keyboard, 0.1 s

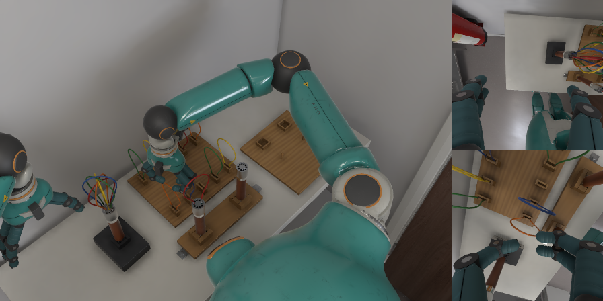R -140 998 651, -1 100 -1, 95 1 -32, 24, tips 0 -21 130, 12 20 130, -12 20 131. L -337 803 421, -2 100 0, 70 1 72, 126, tips 0 75 145, 12 -74 147, -12 -74 147. Base. Camera 1155, 0 80 60, 100 0 0

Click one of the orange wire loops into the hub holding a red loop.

R> a1 f6
